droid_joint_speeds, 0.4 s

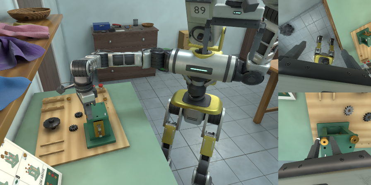R joints 89 63 -73 89 -91 106 -118, 462 -378 992, 0 0 -100, -60 -80 0, 32. L joints 160 4 -140 56 -17 110 -148, 392 95 1305, 0 0 -100, 0 -100 0, 110. Torso joints 368. Base. Camera 969 80 1486, -78 -35 -51, -40 91 0

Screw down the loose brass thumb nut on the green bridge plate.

[-0.01, -0.01, 0.02, -0.01, 0.00, 0.01, -0.80, 1.00, 0.00, 0.00, 0.00, 0.00, 0.00, 0.00, 0.00, 0.00, 0.000, 0.000, 0.000, 0.000]
